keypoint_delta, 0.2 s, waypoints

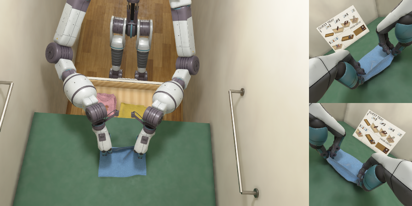R -84 1517 498, 7 100 4, 16 3 -99, 0, tips 24 52 152, 30 72 154, 6 63 154. L 80 1518 493, -7 100 5, 19 -3 98, 0, tips 21 -48 152, 36 -61 155, 6 -65 153. Base. Camera 2385, 10 88 46, 99 -11 0

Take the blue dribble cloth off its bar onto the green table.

R499510510499499507498501507t500520491i499486495m500493496 L500508512502499509500501500t503477491i492516492m501505498 B500500500
